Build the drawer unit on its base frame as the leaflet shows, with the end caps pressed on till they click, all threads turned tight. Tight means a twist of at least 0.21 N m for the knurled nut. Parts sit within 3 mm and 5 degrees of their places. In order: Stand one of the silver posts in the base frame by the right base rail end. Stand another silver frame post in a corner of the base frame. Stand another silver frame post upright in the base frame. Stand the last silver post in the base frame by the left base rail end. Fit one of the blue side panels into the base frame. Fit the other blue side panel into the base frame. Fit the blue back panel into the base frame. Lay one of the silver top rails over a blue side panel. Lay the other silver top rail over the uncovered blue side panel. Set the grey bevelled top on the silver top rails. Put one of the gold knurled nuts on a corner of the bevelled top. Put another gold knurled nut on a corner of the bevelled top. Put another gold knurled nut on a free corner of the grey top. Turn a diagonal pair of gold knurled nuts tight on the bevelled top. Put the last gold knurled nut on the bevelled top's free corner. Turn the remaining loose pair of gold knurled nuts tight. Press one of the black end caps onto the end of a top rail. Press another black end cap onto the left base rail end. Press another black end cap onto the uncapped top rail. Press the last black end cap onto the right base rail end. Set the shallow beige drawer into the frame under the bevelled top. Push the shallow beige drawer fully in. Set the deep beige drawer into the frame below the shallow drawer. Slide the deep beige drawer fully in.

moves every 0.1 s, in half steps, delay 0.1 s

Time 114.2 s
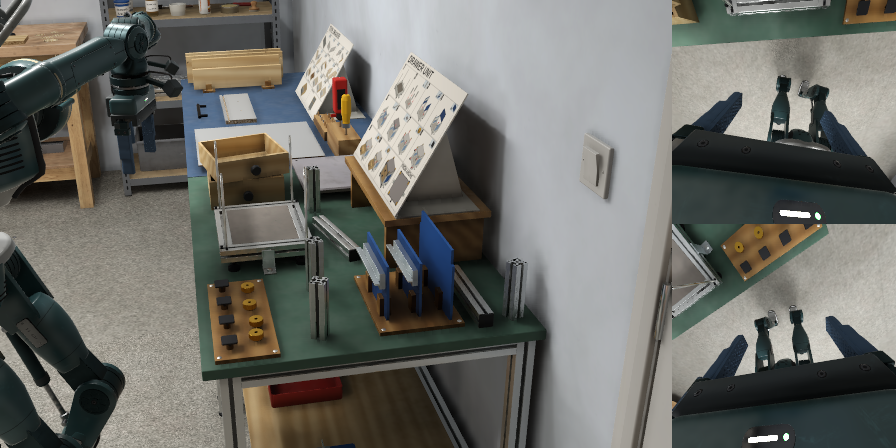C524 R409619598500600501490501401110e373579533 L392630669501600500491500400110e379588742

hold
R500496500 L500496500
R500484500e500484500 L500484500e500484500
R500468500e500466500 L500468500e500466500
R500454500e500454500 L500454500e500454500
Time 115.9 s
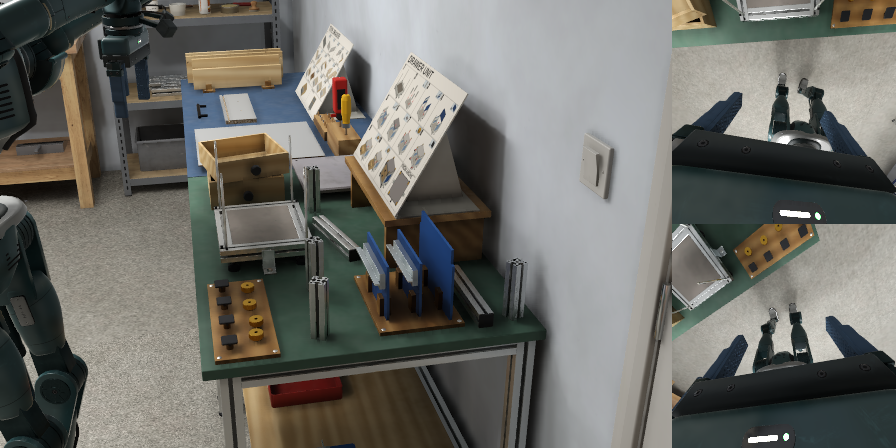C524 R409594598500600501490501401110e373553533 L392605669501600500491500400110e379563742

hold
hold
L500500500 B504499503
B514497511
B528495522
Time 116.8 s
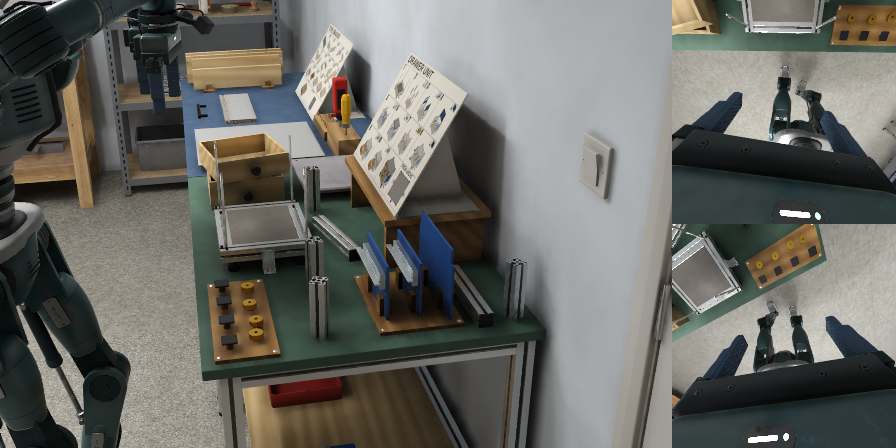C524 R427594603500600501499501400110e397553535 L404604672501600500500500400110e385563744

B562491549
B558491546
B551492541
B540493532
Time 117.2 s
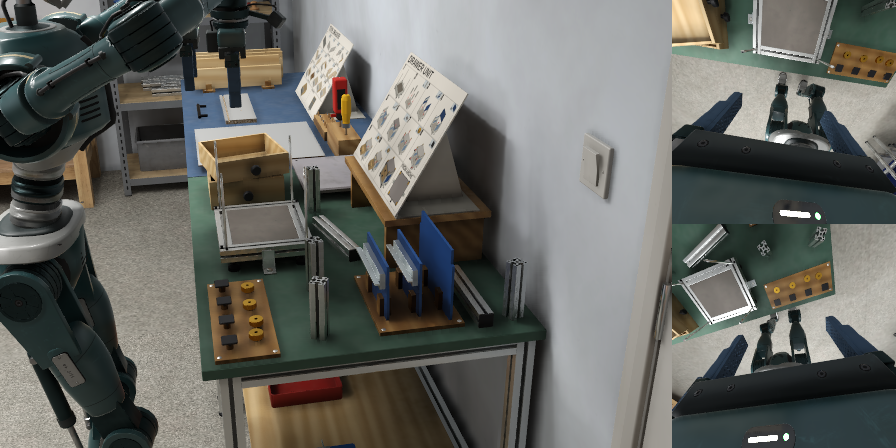C524 R456594614500600501513501401110e435553543 L423605679501600500514500401110e394563747

B527496522
B512498510
hold
hold
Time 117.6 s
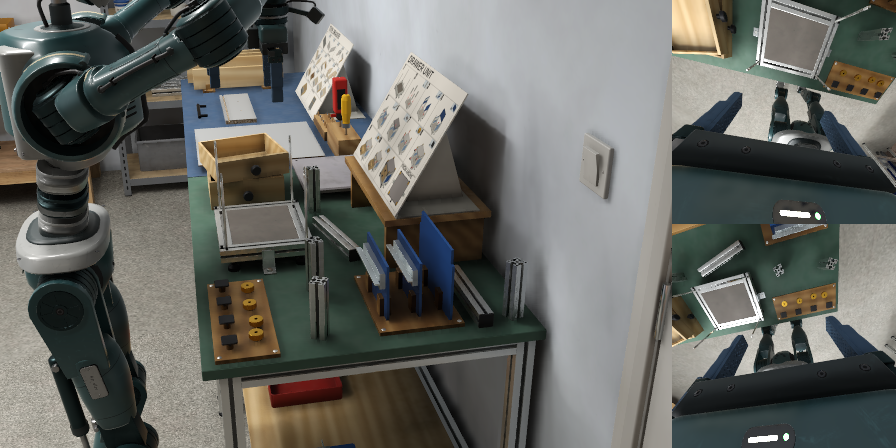C524 R469594621500600501520501402110e453553548 L433605684500600500521500402110e398563750

hold
hold
hold
hold
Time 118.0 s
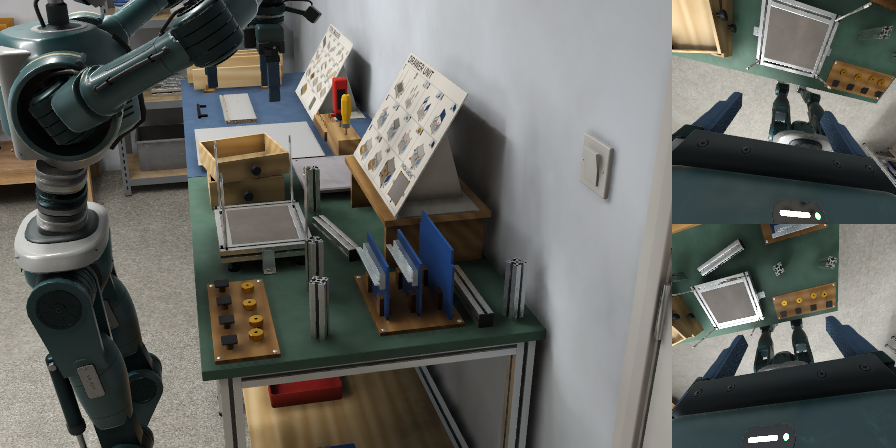C524 R468594621500600501519501402110e453553548 L432605684501600500520500402110e397563750

hold
R501496524513502499460 L501502487488496500500
R506490554529504499460 L502502471474492500500
R508484588546506498460 L499500452457484504500
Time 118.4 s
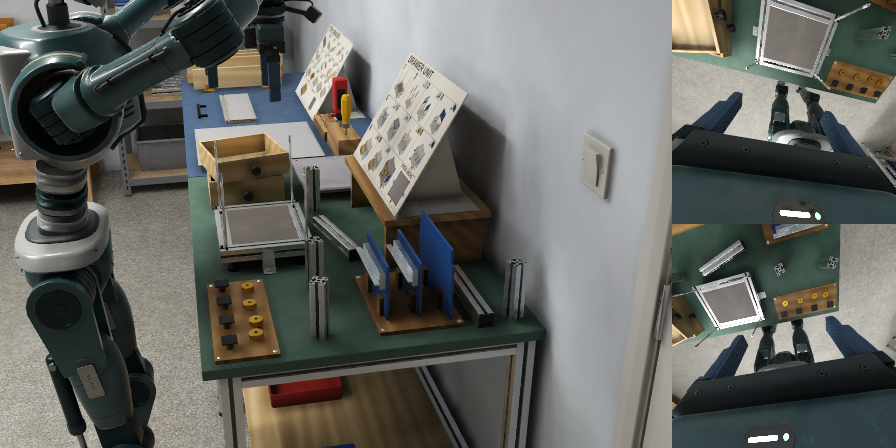C524 R468594622501600504519504402108e453553548 L432605683501600497521497402110e397563750

R509474617562510499460 L496494439445478508500
R508456637578520504464e513528501 L493478425431468516500
R507436646588528515500e514532500 L492460419421460524500
R504422633591536529500e515538498 L498438425419454532500
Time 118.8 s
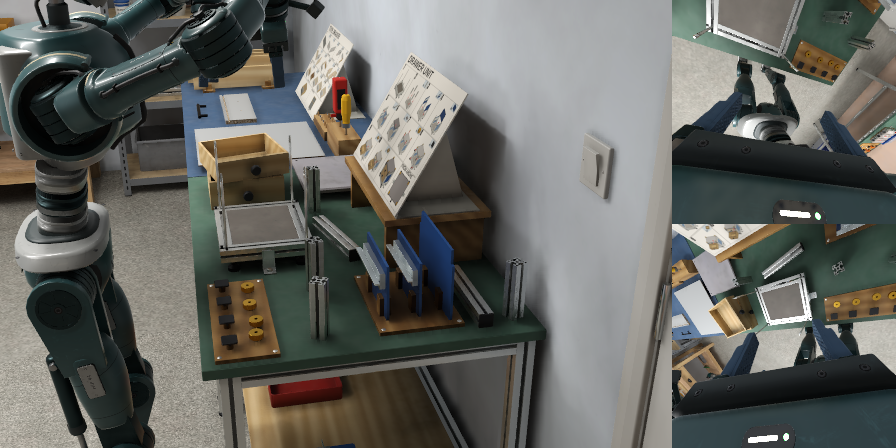C524 R470588644502590544511543411072e456558549 L431603671499592461537464414110e393570754

R504414609587540543500e515544495 L504424437420452537500
R508416581581540556500e511542493 L515414453422452541500
R515420559574538566500e508536491 L525408471425450545500
R521428537567534573500e504530486 L535406494427450549500
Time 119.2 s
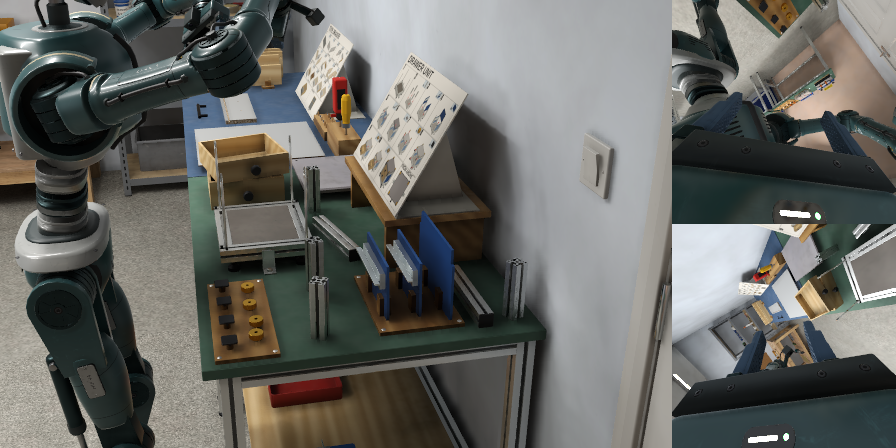C524 R472571668502549587472584453054e459566549 L432589657501556417572442462110e384578758

R528438523563532580500 L545408512426452553500
R536452506559528582500 L553416529430454555500
R544462494555524585500 L560424543430454558500
R548474483553520585500 L564438559432456559500
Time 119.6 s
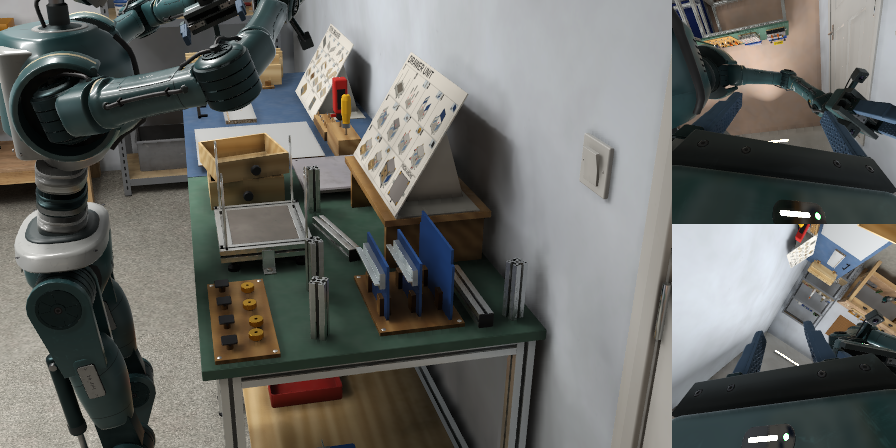C524 R478558673508508599424564501054e459570546 L441570659521512403593468517110e375583761

R554484475553518588500 L567450573433456562500
R561500467552518590500 L567466585434458563500
R564514462552516590500 L566484591433460564500
R565528456552514590500 L563502599433460564500
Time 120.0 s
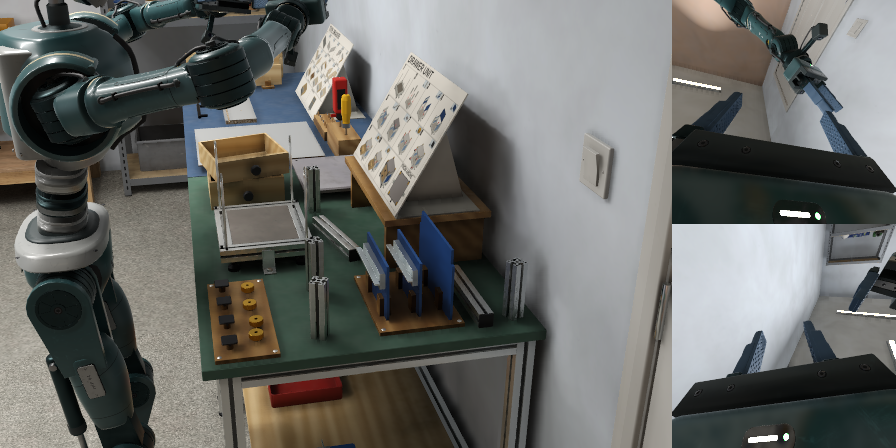C524 R488555668525480595404502526054e457569543 L454559673553484416584525548110e366586761

R564538451553514588500 L556518602433462564500
R563552445554514586500e502562485 L548536604433462564500
R561564441555514585500 L538552604433464564500
R559578436558516584500 L526568601432464566500
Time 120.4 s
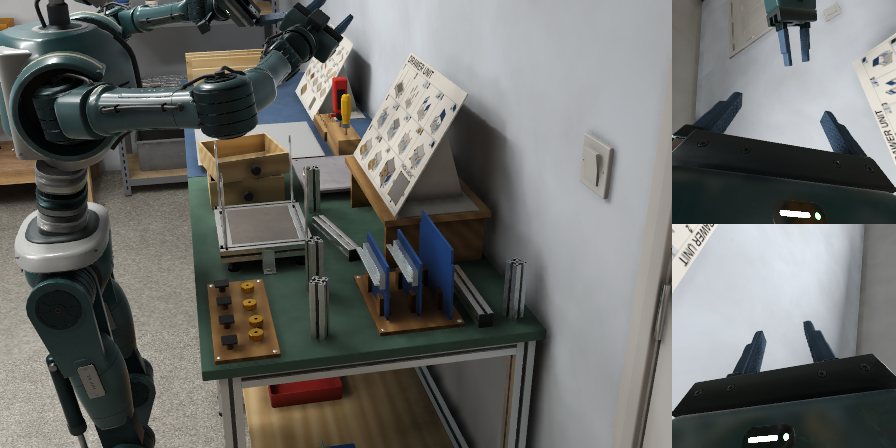C524 R502563658551470581427435522054e458580540 L466563694581482445546579541110e357587761

R553590434558516584500 L514580594434464567500
R545602429560520581500e486578482 L500590583434466567500
R536612424561522579500e481572481 L487598572432466566500
R525624419564526575500e475574480 L473606561432466566500
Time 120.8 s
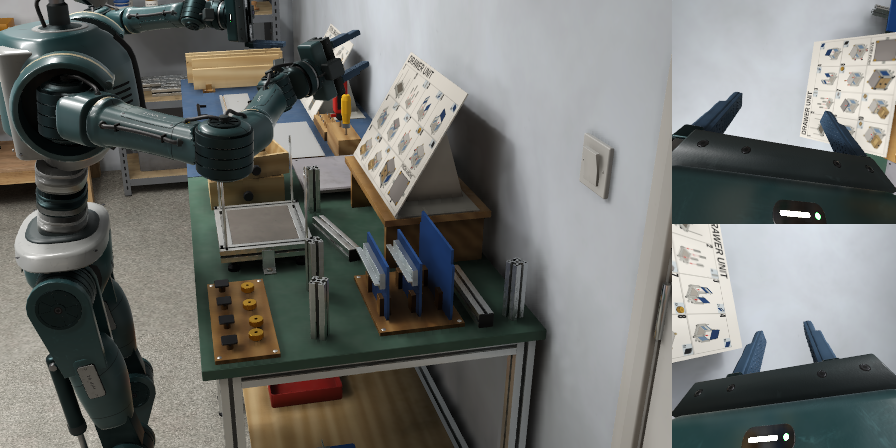C524 R513581644576478562479403491054e457596536 L469578714596505472495600501110e348586760

R517632416565530574500e471574482 L460610548434466567500
R502636414564536571500e467572481 L445606534434468567500
R490642411563540568500e461568480 L433604519434468567500
R474642410562544563500e456564479 L422596503437470567500
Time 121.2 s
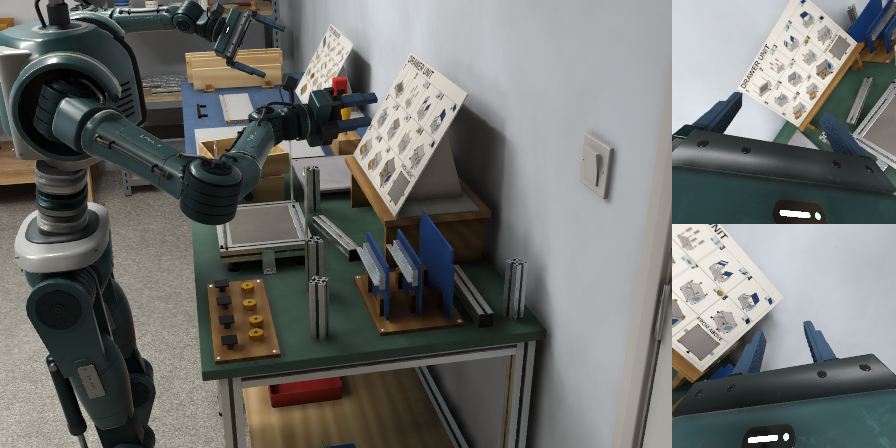C524 R517608626593500538522419446054e450612532 L461601725590540485458576450110e341586758

R462640410558548558500e454558478 L417584490440472566500
R449638409554552553500e452554479 L421566483448478557500
R437632408552556549500e448548477 L432548481457482546500
R424624410546558543500e447542476 L450532482469488535500
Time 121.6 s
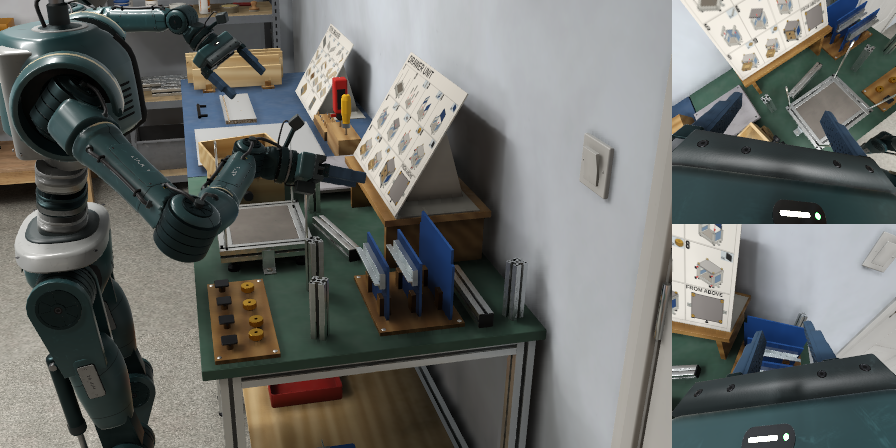C524 R509638607595530512524461411054e441624527 L445618724568569477449524417110e334584755

R416614412539558539500e446538478 L466520486480492525500
R417596422532554532500e451530481 L484510495490496512500
R425578431526548526500e457522482
R443554452518536516500e468514487 Le500494500
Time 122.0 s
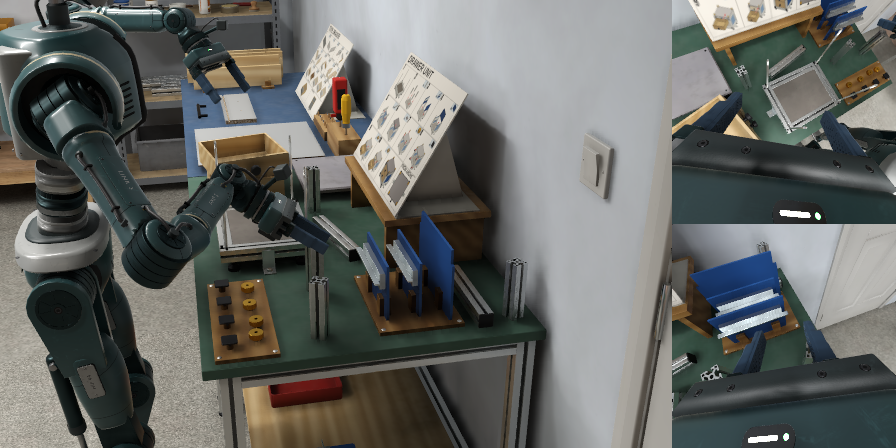C524 R493662589583555489491493401054e429632523 L437623721557577470453500412110e332583754

R461536468511526512500
R479518484
L500500500
hold
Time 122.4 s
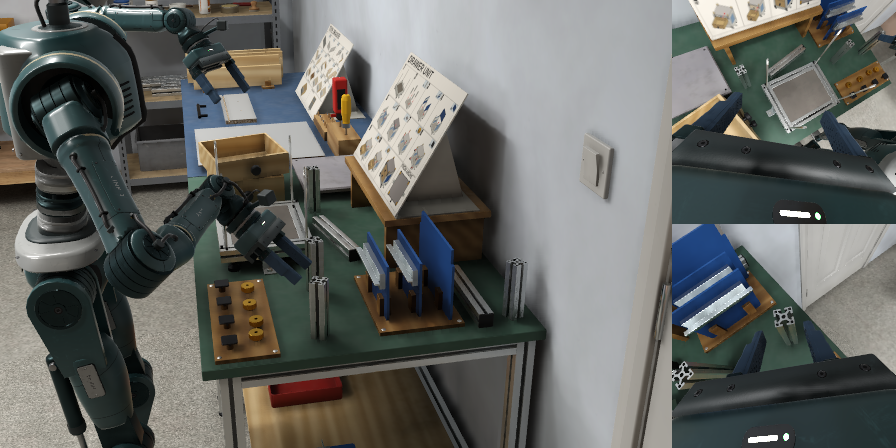C524 R484671582574564479472501404054e424634521 L437623722557577470453500412110e332582754

R502498501500500500500
R503500499
R514510497
R526520493
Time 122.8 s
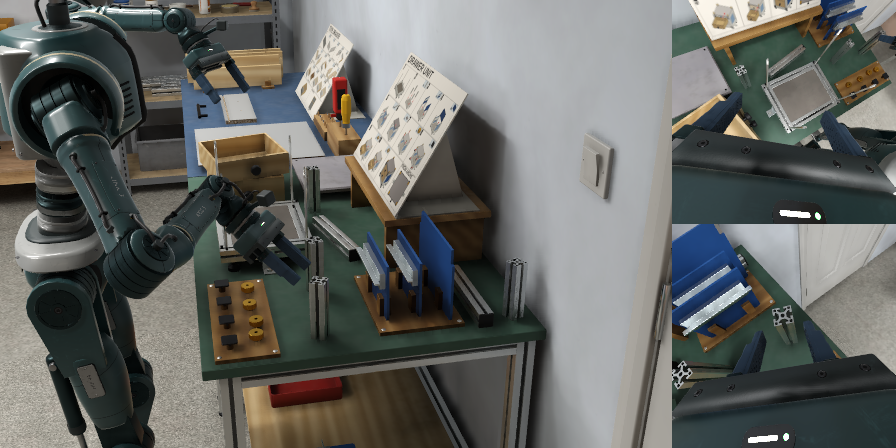C524 R483671582574564479472501404054e424634521 L437623722557577470453500412110e332582754

R537528490
R540532490500498500500
R536530492
R528522494
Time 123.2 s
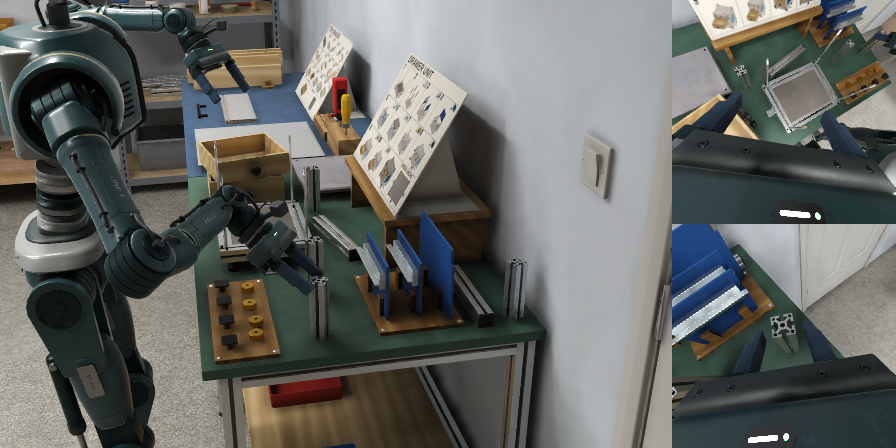C524 R490676580574564479473501404054e425634521 L437623722557577470453500412110e332582754

R514512497
hold
hold
R500500500
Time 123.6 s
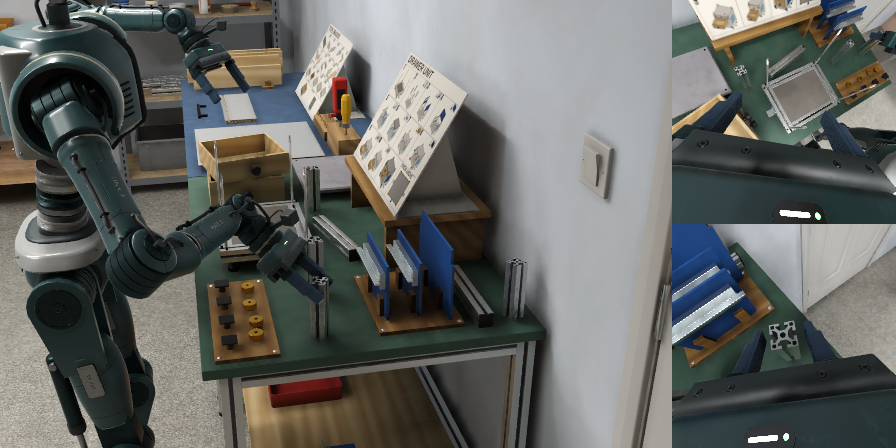C524 R494679579574564480473501404054e425634521 L437623722557577470453500412110e332582754

R500500500500500500460
R500500500500500500460
R500500500500500500460
R500500500500500500460
R500500500500500500465
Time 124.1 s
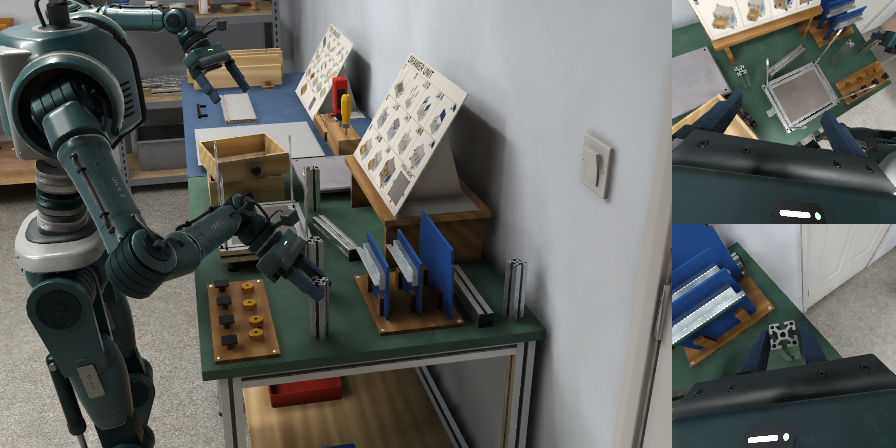C524 R494679579574564480473501404035e425634521 L437623722557577470453500412110e332582754

R500500500
R500496500
R498480503500498500500
R494460510499492502500
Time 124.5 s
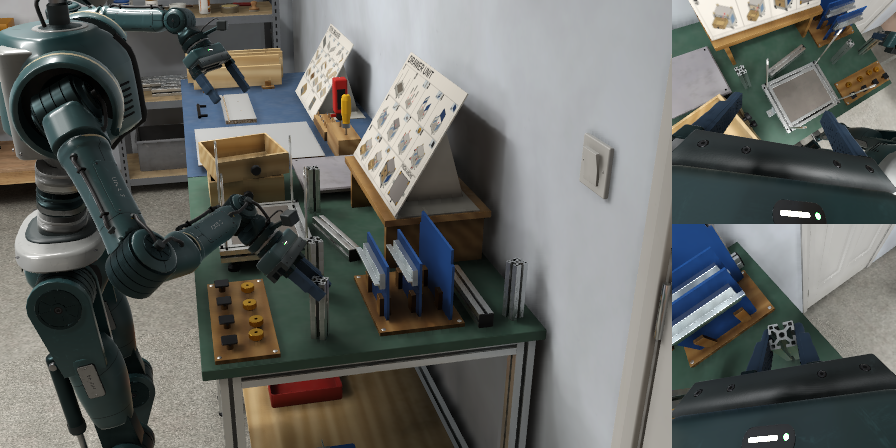C524 R494679579574564480473501404030e425634521 L437623722557577470453500412110e332582754

R476446534498474511500e515472488
R460440560495456518500e520464487
R445436579492442524500e526466493
R436434587493434526500e531468500
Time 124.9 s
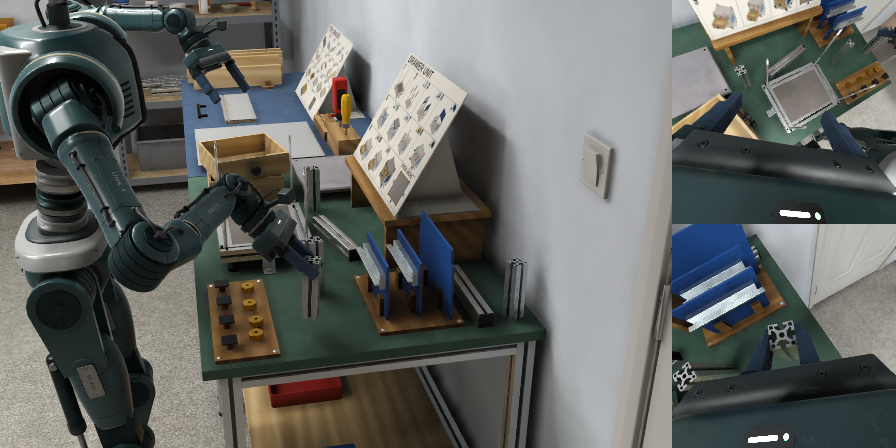C524 R489669586572569491490498401030e427629519 L437623722557577470453500412110e332582754

R431432594494428525500e533472507
R431432594496426521500e538474515
R431432594499426516500e539476520
R430432593504426512500e540478527
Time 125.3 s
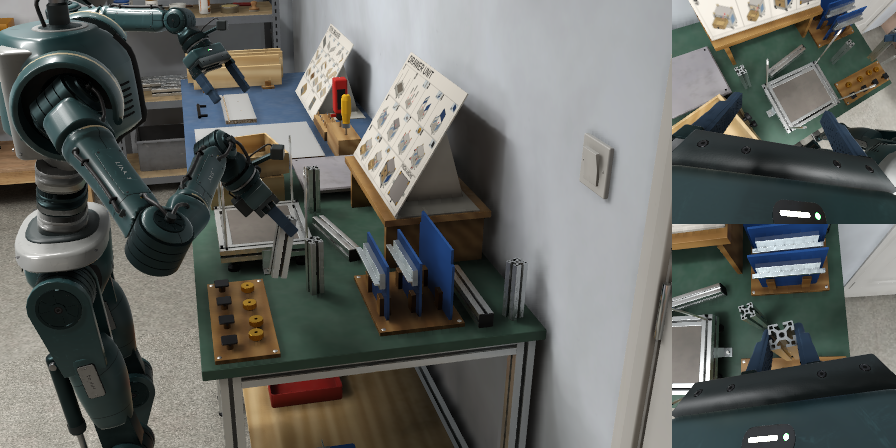C524 R476655605557580520539496408030e434623520 L437623722557577470453500412110e332582754

R429430595506426509500e544480532
R427428593510426506500
R428426592513426501500
R428426592518426497500
